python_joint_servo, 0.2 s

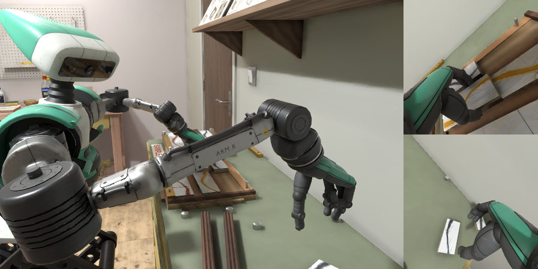R joints 107 80 -82 92 94 -67 -4, 552 -417 170, 0 0 -100, 96 28 0, 64, tips 15 7 124, 24 86 125, 6 86 126, -10 40 66, -22 39 60. L joints 102 71 -93 136 53 -76 69, 459 200 69, 2 6 -100, -100 -1 -2, 51, tips 15 -14 124, 24 -80 125, 7 -81 125, -10 -43 56, -22 -42 51. Torso joints 203. Base. Camera 242 -888 463, 20 95 -25, 98 -22 -2
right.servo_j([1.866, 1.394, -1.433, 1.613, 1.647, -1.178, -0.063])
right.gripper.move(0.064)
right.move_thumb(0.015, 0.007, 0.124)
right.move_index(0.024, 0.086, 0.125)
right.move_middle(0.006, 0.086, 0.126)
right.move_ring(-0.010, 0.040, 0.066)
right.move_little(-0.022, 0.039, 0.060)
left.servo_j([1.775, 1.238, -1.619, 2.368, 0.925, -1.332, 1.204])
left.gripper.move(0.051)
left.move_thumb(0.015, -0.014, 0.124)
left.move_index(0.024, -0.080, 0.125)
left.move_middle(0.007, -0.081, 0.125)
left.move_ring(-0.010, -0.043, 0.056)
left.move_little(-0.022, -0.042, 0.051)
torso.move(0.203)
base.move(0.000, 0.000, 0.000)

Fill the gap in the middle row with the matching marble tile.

right.servo_j([1.865, 1.394, -1.433, 1.611, 1.647, -1.177, -0.065])
right.gripper.move(0.063)
right.move_thumb(0.015, 0.008, 0.124)
right.move_ring(-0.010, 0.040, 0.065)
right.move_little(-0.021, 0.040, 0.059)
left.servo_j([1.741, 1.292, -1.632, 2.403, 0.848, -1.255, 1.231])
left.gripper.move(0.035)
left.move_thumb(0.016, -0.024, 0.123)
left.move_index(0.023, -0.075, 0.125)
left.move_middle(0.006, -0.076, 0.124)
left.move_little(-0.021, -0.041, 0.052)
